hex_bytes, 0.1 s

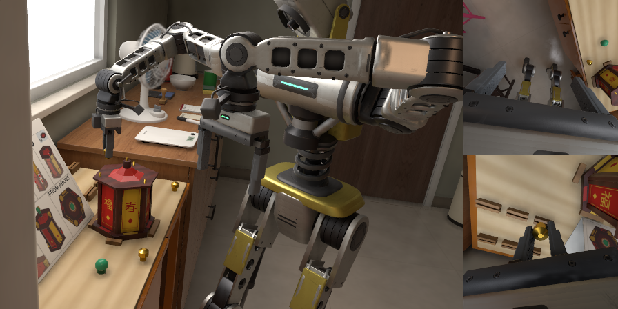R -307 492 1219, 0 100 0, 46 1 -89, 23. L 30 301 702, 0 100 0, -75 0 66, 110. Base. Camera 1373, 4 35 94, 99 -12 0

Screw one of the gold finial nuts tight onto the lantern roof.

82E8E976A7FF8026B6FFF800800800800800800000800800800
